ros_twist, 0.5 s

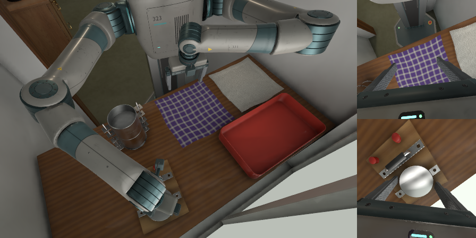R 737 -234 827, 0 0 -100, 62 79 0, 119. L 319 -6 931, -23 0 -97, 0 100 0, 128. Base. Camera 837 -172 1527, -50 12 -86, 29 96 -3

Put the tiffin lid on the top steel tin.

right_twist: {linear: {x: -0.001, y: 0.000, z: 0.001}, angular: {x: 0.00, y: 0.00, z: 0.00}}
right_gripper: {position: 0.094}
left_twist: {linear: {x: 0.000, y: 0.000, z: 0.000}, angular: {x: 0.00, y: 0.00, z: 0.00}}
left_gripper: {position: 0.128}
cmd_vel: {linear: {x: 0.000, y: 0.000}, angular: {z: 0.000}}
